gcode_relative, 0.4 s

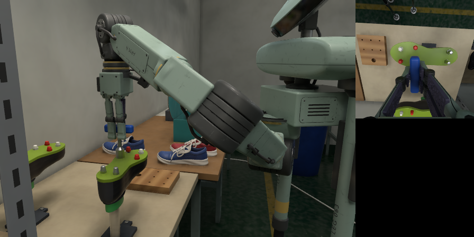R 632 -9 246, 0 0 -100, 32 95 0, 16. Camera 569 680 420, -12 -97 -21, -99 12 0

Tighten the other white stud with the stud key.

G91 G1 X0.0 Y0.2 Z3.8 A0.2 B-0.1 C4.0 S0.3
